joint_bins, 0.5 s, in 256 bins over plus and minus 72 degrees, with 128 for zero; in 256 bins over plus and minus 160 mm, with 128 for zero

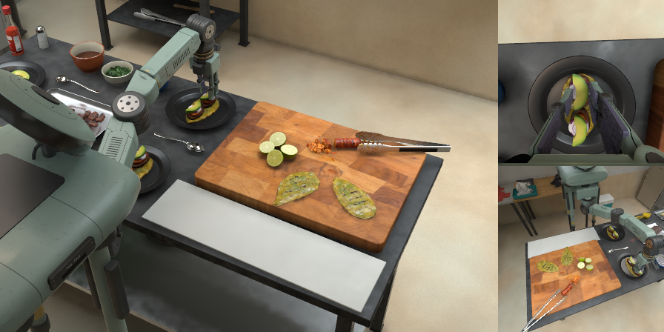R joints -26 106 89 32 84 96 -6, 936 116 62, 14 2 -99, -2 -100 -2, 27. Torso joints 533. Base. Camera -512 -810 1228, 67 36 -66, 48 -88 1

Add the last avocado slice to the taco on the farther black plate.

130 132 127 124 128 130 130 58 128 128 128 128
